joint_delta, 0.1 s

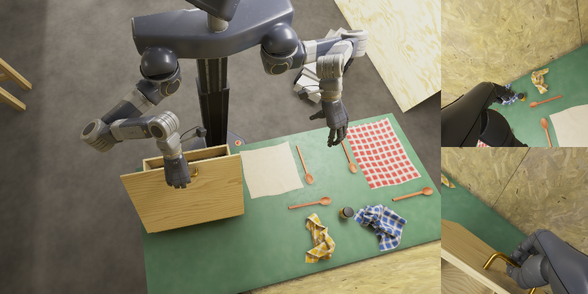R joints 58 80 -61 123 67 -102 53, 420 -206 1244, -6 0 -100, 100 0 -6, 0, tips 15 41 123, 21 52 125, 5 50 125, -12 51 122, -27 52 108. L joints 85 93 -55 127 83 -95 54, 373 304 1293, 0 0 -100, -97 -24 0, 96, tips 15 12 123, 21 -106 124, 4 -106 125, -13 -107 122, -28 -104 102. Torso joints 756. Base. Camera 668 -136 2060, -38 9 -92, 23 97 0

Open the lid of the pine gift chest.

R493522495482513507508501t504527487i498482492m500499500r501493497l502496499 L502499500501500500499500
